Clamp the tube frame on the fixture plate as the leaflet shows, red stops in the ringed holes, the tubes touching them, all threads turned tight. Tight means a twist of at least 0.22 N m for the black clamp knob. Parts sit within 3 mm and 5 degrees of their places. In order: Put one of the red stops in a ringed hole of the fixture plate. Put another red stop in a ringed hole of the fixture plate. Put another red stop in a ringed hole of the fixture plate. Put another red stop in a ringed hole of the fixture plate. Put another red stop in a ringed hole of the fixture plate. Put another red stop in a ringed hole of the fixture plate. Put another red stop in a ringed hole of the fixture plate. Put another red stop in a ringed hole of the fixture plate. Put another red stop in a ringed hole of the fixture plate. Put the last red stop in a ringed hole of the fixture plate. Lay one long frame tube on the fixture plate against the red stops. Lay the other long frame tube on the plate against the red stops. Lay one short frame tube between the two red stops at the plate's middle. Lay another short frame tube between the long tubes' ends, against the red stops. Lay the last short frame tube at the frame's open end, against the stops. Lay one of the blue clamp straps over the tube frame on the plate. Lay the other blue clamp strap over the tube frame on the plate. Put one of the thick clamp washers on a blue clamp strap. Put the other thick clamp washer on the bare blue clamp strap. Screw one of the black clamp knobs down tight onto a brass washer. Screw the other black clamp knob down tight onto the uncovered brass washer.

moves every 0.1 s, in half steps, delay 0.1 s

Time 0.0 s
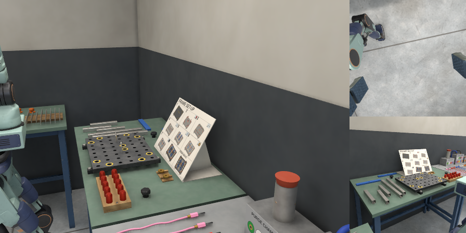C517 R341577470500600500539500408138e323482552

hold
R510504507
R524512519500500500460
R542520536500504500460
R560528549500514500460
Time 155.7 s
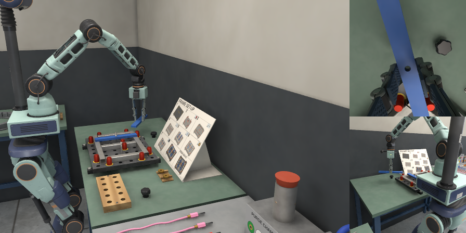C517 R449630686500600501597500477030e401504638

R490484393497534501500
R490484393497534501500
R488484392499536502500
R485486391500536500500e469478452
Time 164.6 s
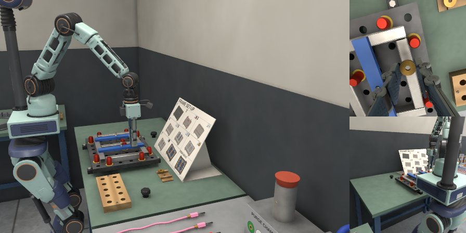C517 R451627590501600499536499407027e389498600

R436494554
R450500544
R466506530
R479512518
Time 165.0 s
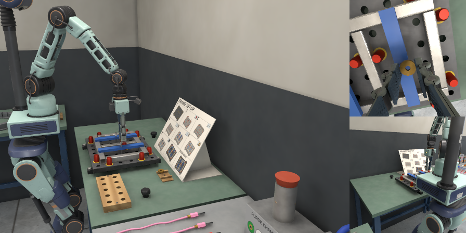C517 R438626601500600500536500407027e381490607

hold
R497504501
R500500500
hold
hold
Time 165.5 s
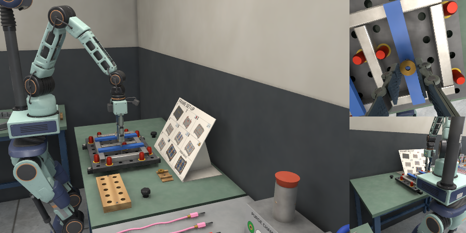C517 R436627602500600500536500407027e380490608

R502504501
R502510501
R500514500
R500516500
R500518500
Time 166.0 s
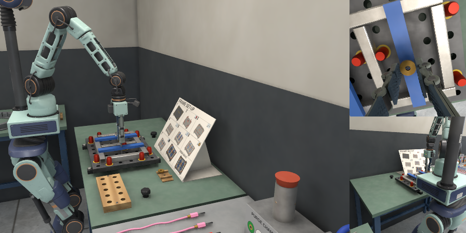C517 R437629602500600500536500407027e382491607

R500520500
R500520500
R500518500
R500512500
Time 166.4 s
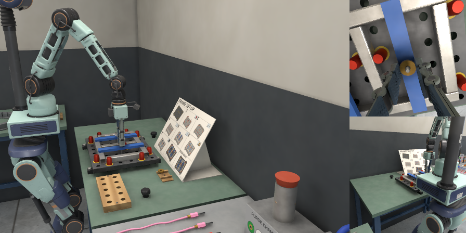C517 R437633602500600500536500407027e385493607

hold
hold
hold
R500500500500500500510
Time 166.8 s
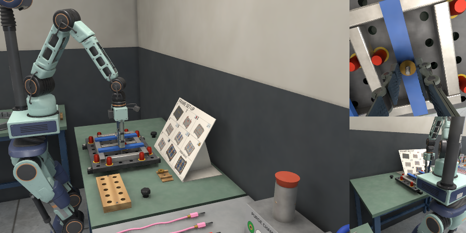C517 R437635602500600500536500407027e386494606

R500500500500500500509
hold
hold
R500490500
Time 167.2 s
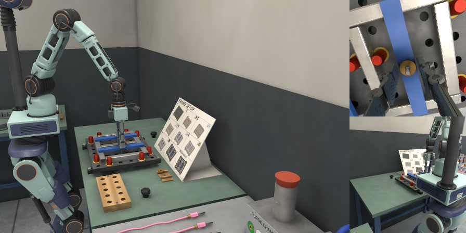C517 R437635602500600500536500407036e386494606

R500472500
R510456494
R525448482500500500503
R546456468500500500503
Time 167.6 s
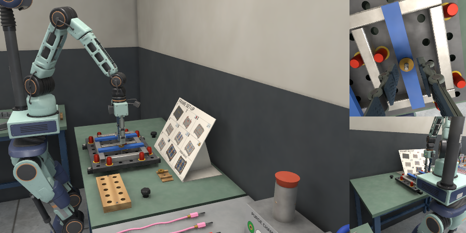C517 R438628601500600500536500407036e382491607

R564478455
R577500448e542536463
R581514443
R577524443
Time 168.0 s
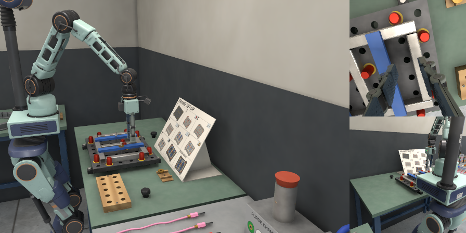C517 R453624591499600500536500407039e386495602

R575528447
R578530446
R578530446
R574534448
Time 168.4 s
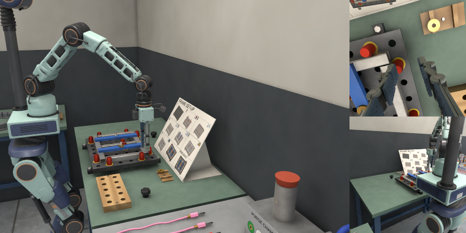C517 R470630579499600500536501407039e399508595

R568542452
R557546460
R539544473
R524538485
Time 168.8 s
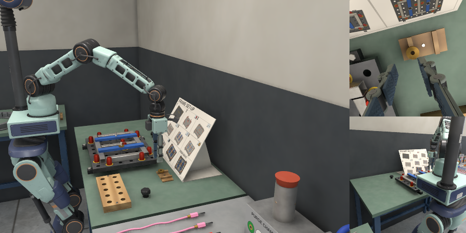C517 R484639569499600500536501407039e409525590

R513532493
R505522498
hold
R500500500
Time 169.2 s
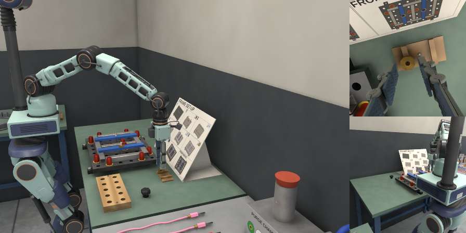C517 R486645567500600500536500407039e413532588

hold
hold
R500510500
R500522500
R500524500
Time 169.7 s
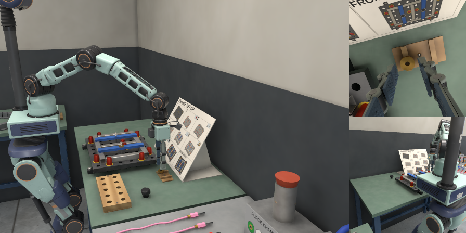C517 R486646567500600500536500407039e413533588

R500516500
R500510500
R500508500
hold
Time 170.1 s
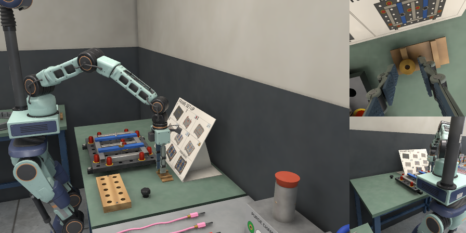C517 R486650567500600500536500407039e414535588

R500500500500502500500
R500500500500502500461
hold
hold
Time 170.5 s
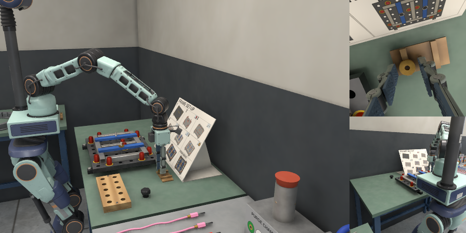C517 R486650567500600500535500406039e414535588

hold
hold
hold
hold
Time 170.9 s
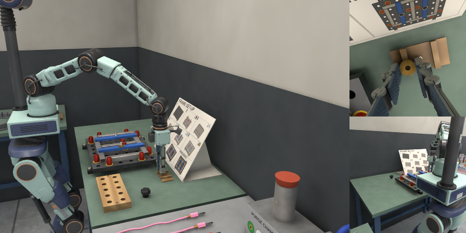C517 R486651567500600500535500406027e414535588

hold
R499480502
R495460504
R484442519
R469438533
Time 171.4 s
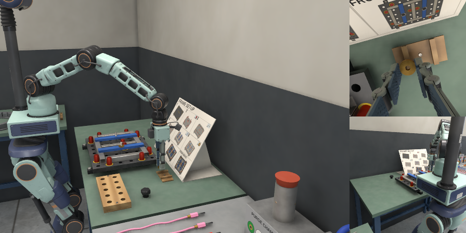C517 R485645568500600500535500406027e413532589

R454440553
R441452566
R435464572
R435472572
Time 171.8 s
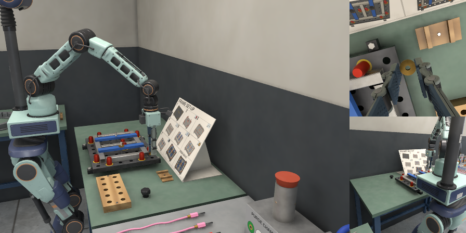C517 R474633581501600499535499406027e404515595

R433478576
R431484577
R431486577
R432488575e457458530
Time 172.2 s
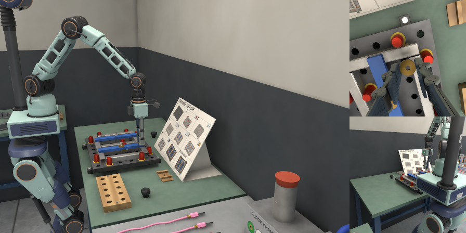C517 R459628597501600499535499406027e395501603

R431488577
R431488577
R433490578
R433492578
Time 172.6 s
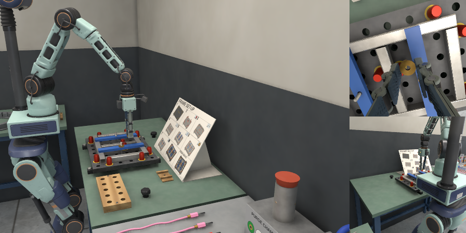C517 R444626614501600499535499406027e385492611

R432494575
R433496573
R444500563
R457506548
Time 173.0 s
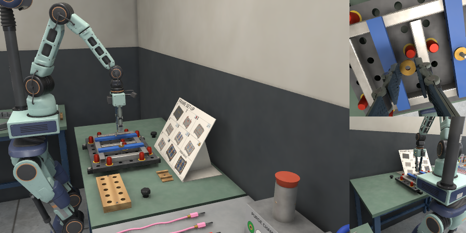C517 R429625631501600499535499406027e376486620

R472512533
R483514520
R491510509
hold
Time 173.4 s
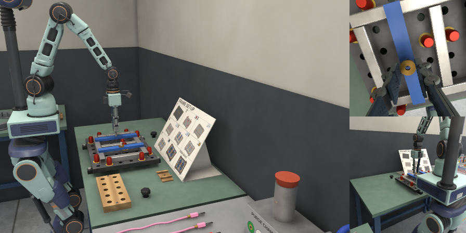C517 R423627637500600499535499406027e374485623

R500500500
hold
hold
R502504501
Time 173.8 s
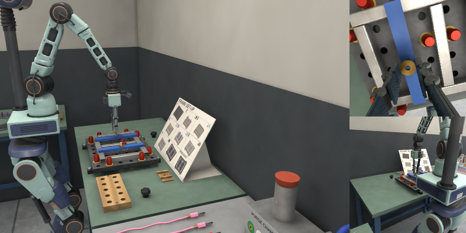C517 R423627637500600500535500406027e375486623

R503510499
R503514499
R502514501501500498500
R500516500
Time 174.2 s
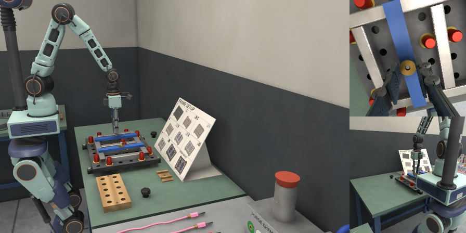C517 R424630637500600500535500406027e377486623

R500520500
R500522500
R500518500
R500510500
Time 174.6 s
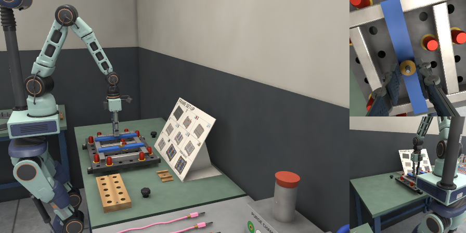C517 R424634637500600500535500406027e380488623

hold
hold
R500500500500500500510
R500500500500500500509
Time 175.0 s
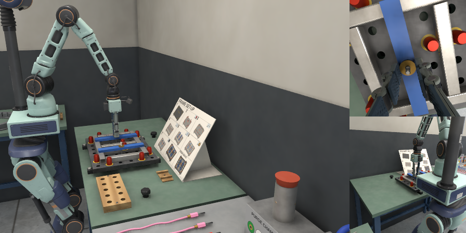C517 R424635637501600500535500406027e381489624

hold
hold
R500496500
R503482504500496500500
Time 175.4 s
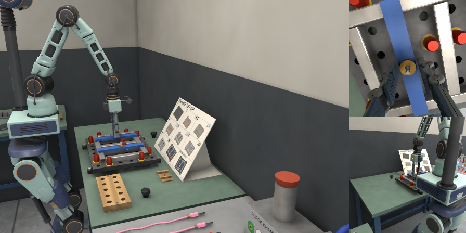C517 R424635637501600500535500406036e381489624

R511466510500488500512
R533468533500472500500
R555480555499458502500
R567494571499448502500
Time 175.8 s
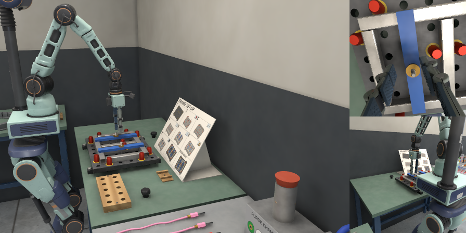C517 R429629642501600500549500413048e379488624

R573502576500444500500
R575508577500444500500
R575512577500442500500
R576516576501444498500e566554512
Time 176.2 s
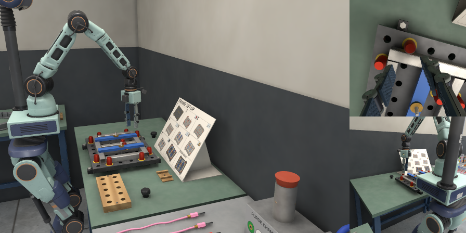C517 R445629659499600499581500441048e391495627

R575518577501444498500
R572522574501444498500
R569528572501446498500
R557534559501452498500
